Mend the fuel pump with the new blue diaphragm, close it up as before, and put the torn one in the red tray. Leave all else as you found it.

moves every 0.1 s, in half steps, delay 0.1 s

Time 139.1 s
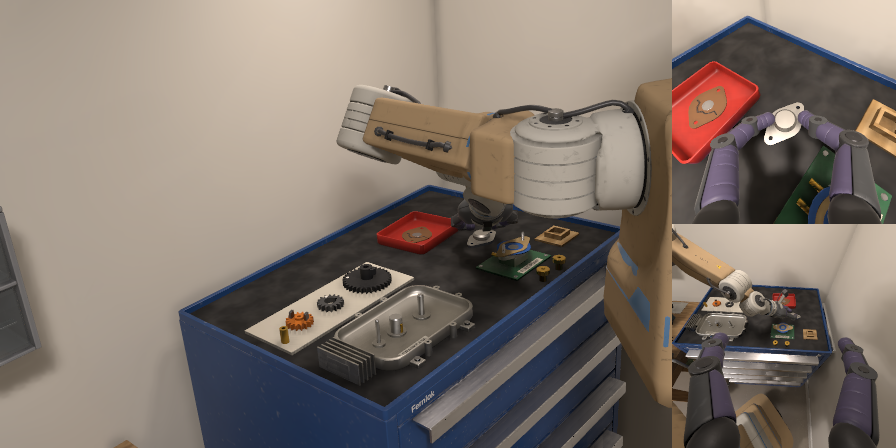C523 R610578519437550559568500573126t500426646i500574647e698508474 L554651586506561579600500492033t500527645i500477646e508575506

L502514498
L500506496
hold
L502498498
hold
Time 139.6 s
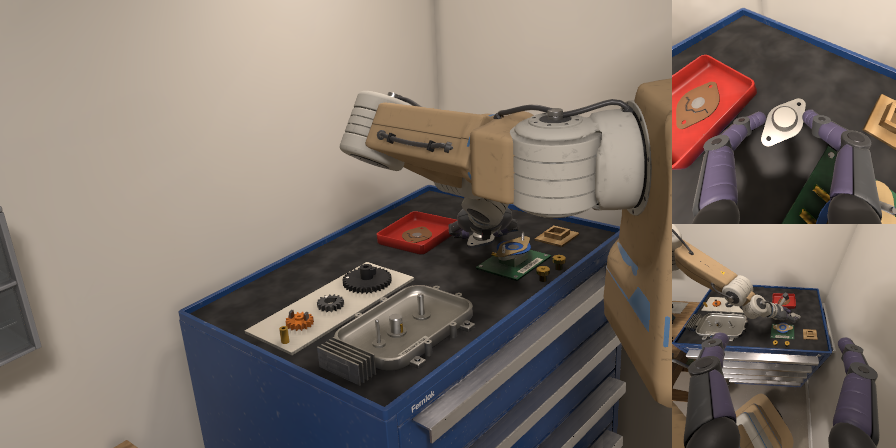C523 R610578519437550559568500573126t500426646i500574647e698508474 L554655587507561579600500491043t500530646i500471647e509577507

Lt500495500i500505500
hold
Lt500495500i500505500
L504498498t500495500i500506500
Lt500495500i500505500
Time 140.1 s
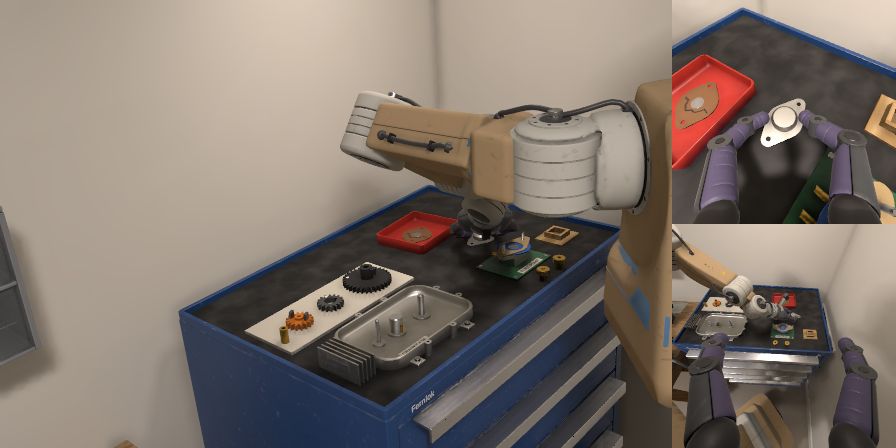C523 R611578519437550559568500573126t500426646i500574647e698508474 L554655587507561579600500491033t500525646i500475647e509577507

L502496498t500495500i500506500
Lt500497499i500505498
Lt500493497i500513495
Lt500491496i500516494
Lt500494498i500510497
L502494496
L502482496
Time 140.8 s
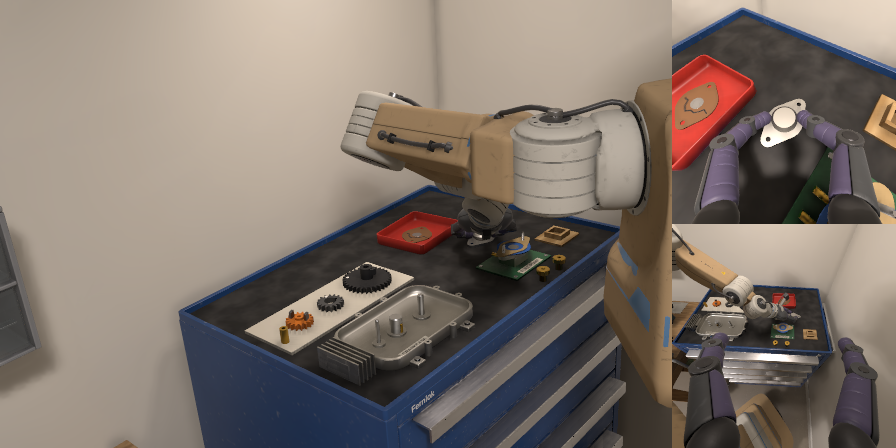C523 R610578519437550559568500573126t500426646i500574647e698508474 L555655587507561579600500491029t500523646i500477647e509577507

L502468494e500478500
L507450484
L511438470500498502500
L518442457t500493498i500511497
L521454445t500492498i500513496
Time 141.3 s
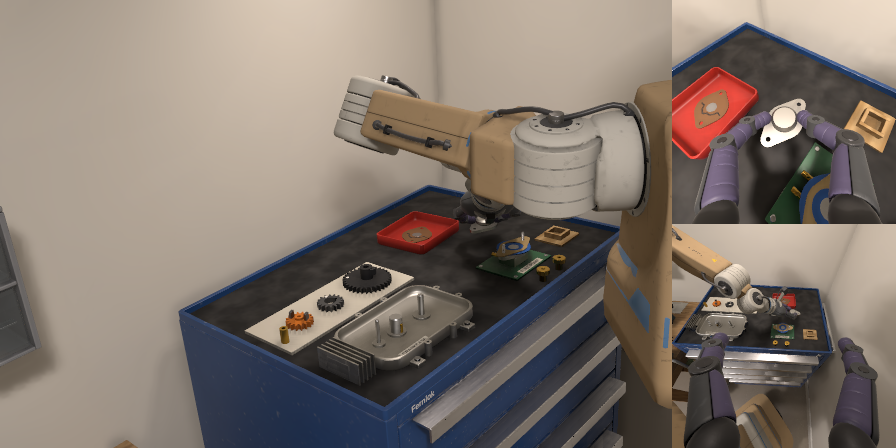C523 R610578519437550559568500573126t500426646i500574647e699508474 L556644583506561579600500492029t500523646i500477647e507571506

L525474431500498500500t500490497i500515495
L529488423500496500500t500489497i500517494
L529498425t500488496i500519493
L527498433t500486495i500521492
L518502453
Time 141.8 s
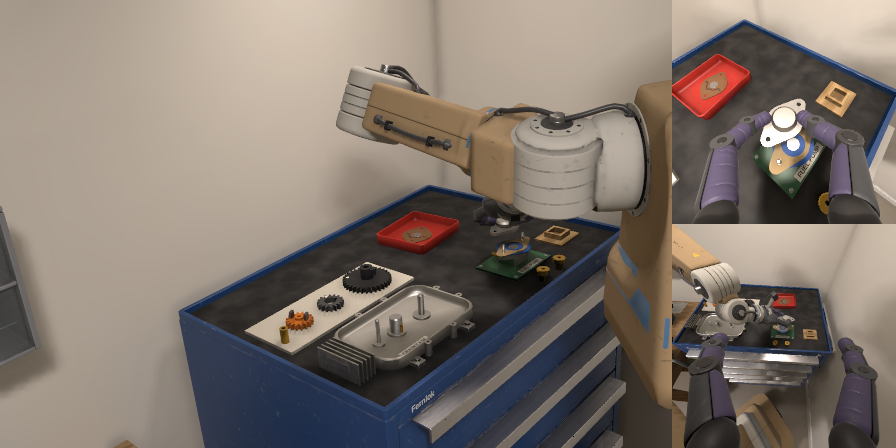C523 R611578519437550559568500573126t500426646i500574647e699508474 L562640565505561579600500493029t500523646i500477647e508568506

L511506474
L507506488t500489496i500518493
Lt500493498i500512496
Lt500494498i500510497
hold
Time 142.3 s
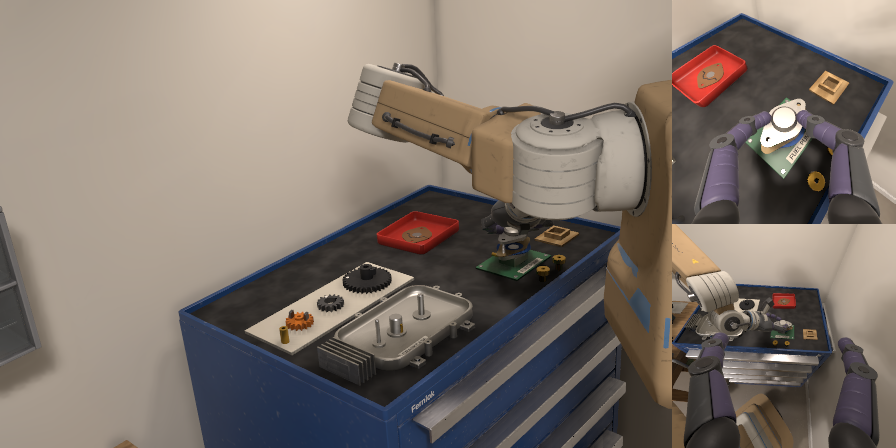C523 R610578519437550559568500573126t500426646i500574647e699508474 L564642561505561579600500494029t500523646i500477647e512568509

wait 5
L504500498500498500500
L504506498500496500500
L504508498
L502510498
L502510496
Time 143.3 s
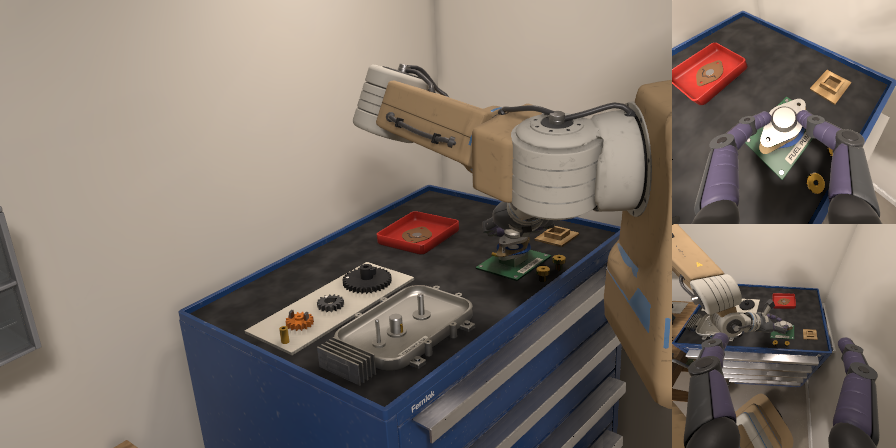C523 R611578519437550559568500573126t500426646i500574647e699508474 L564643561504561579600500495029t500523646i500477647e514569510

L502510496
L502508498
L502506498
L502502496
hold
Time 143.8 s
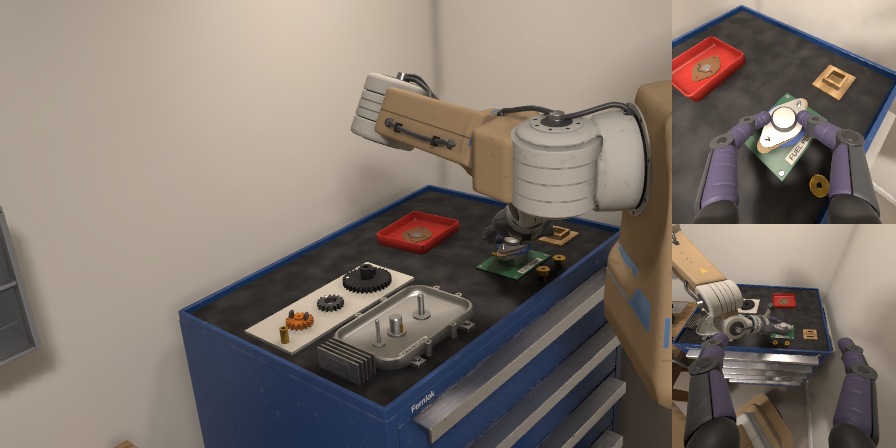C523 R611578519437550559568500573126t500426646i500574647e699508474 L564647561503561579600500496029t500523646i500477647e513572510

hold
Lt500493498i500512496
Lt500492498i500513496
Lt500495499i500509497
Lt500500499i500502499
Lt500504500i500497500
Lt500504500i500496500
Lt500504501i500495500
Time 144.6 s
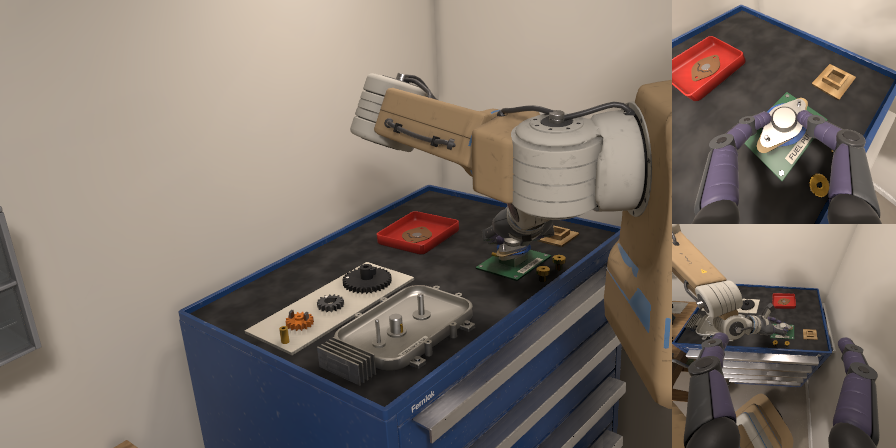C523 R611578519437550559568500573126t500426646i500574647e699508474 L564647561504561579600500495030t500524645i500477647e513572509

hold
Lt500501500i500497500
L502494498i500499500
L504482498i500501500
L506470496496498496500
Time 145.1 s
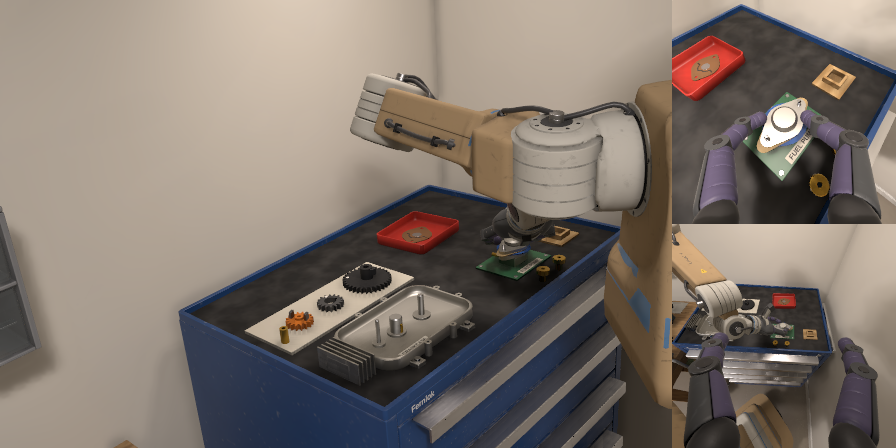C523 R611578519437550559568500573126t500426646i500574647e699508474 L564646561504561579600500496039t500528646i500472647e513572509

L514462495481484483500
L518460493465470472500e530446511
L527468489455460468500e536444512
L535480486453456468500
L539490484453454472500e545464514
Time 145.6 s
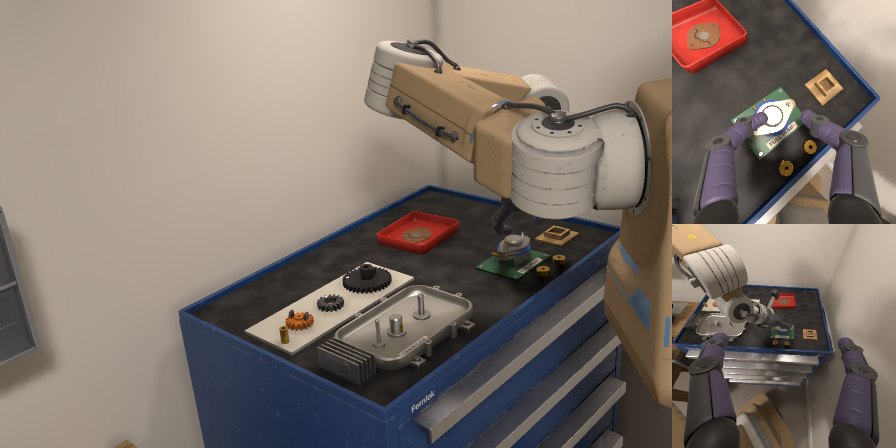C523 R611578519437550559568500573126t500426646i500574647e698508474 L568639559503579562596481520038t500528646i500473647e518562511

L539494484455452476500e551466514
L539500484455450478500e555480517
L537508486455448482500e557486517
L533514487455448486500e565490517
L527518489456450492500e567498515
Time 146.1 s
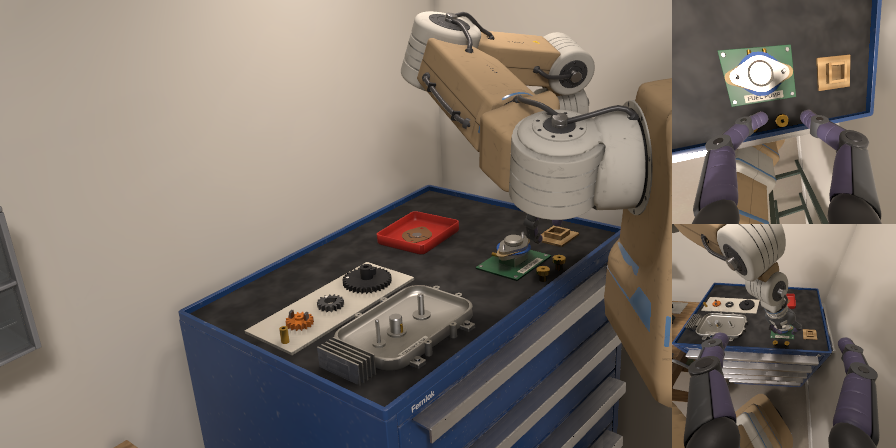C523 R611578519437550559568500573126t500426646i500574647e698508474 L578640555501597526572482567038t500528646i500473647e531555515

L520520491462456494500e559512515
L514518495472466497500
L506510494484480499500
hold
L500498496
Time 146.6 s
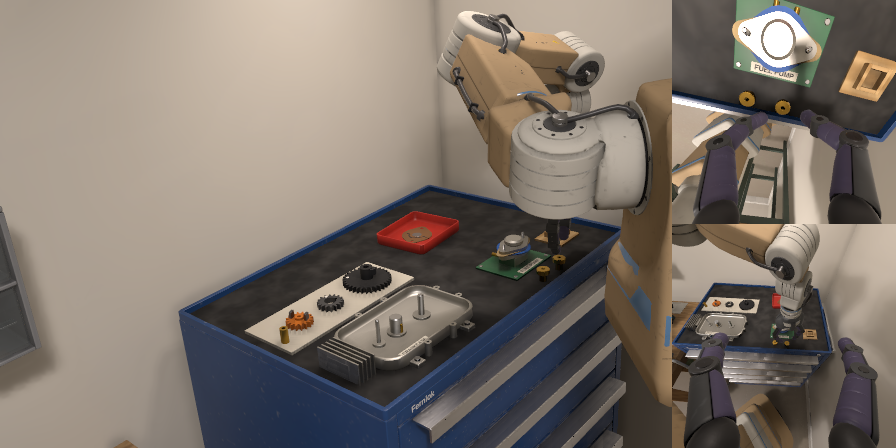C523 R611578519437550559568500573126t500426646i500574647e698508474 L582645553500600500547500588038t500528646i500473647e544557518

hold
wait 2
L498498498
hold
L498498498
hold
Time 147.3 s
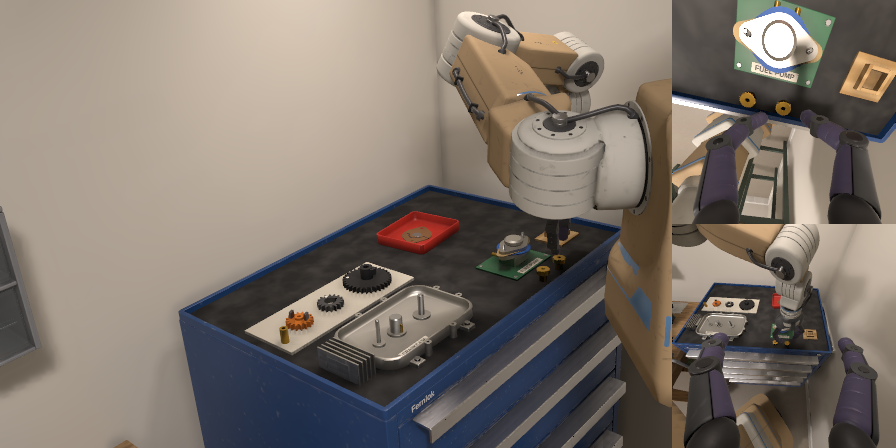C523 R611578519437550559568500573126t500426646i500574647e698508474 L581645553500600500547500588038t500528646i500473647e544557518

hold
hold
L502510496t500498500i500503500
L502522496t500494499i500509498
L502526496t500498499i500504499
L502524496t500493498i500510497
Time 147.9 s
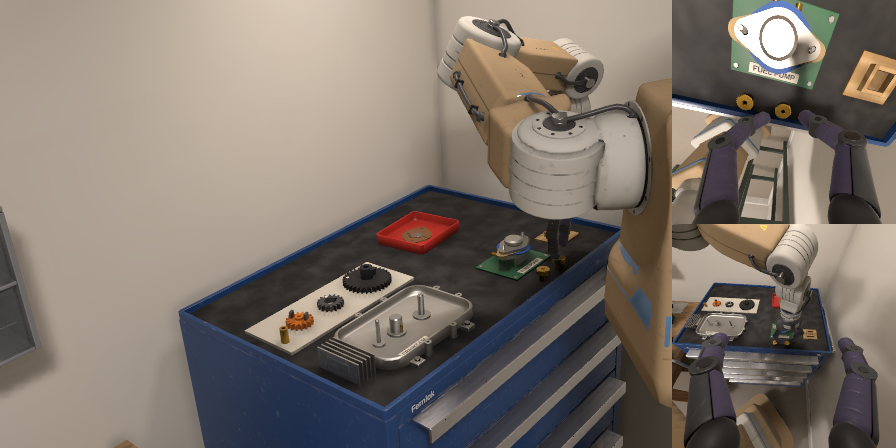C523 R611578519437550559568500573126t500426646i500574647e698508474 L581649553500600500547500588030t500524645i500478646e544558519

L500518496t500501501i500497501
L500514496
hold
hold
hold
